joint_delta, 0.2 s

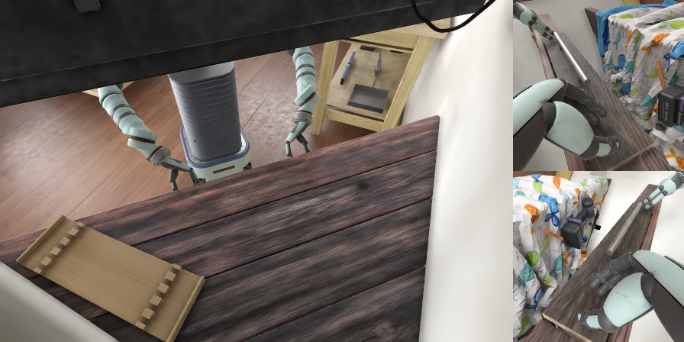R joints 80 43 -62 49 117 -30 -98, 799 -199 770, 78 -11 -62, 9 99 -7, 29, tips 12 18 104, 18 59 105, 4 60 105. L joints 79 42 -60 50 112 -31 -95, 798 195 769, 78 12 -61, -9 99 8, 28, tips 13 -19 104, 18 -59 105, 3 -59 106. Torso joints 131. Base. Camera 1350 -138 1452, -62 19 -76, 33 94 -3

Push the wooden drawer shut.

R503475522454515481468500t500500500i500500500m500501500 L504473524450519481460501t500501500i500500500m500499501 B500500500
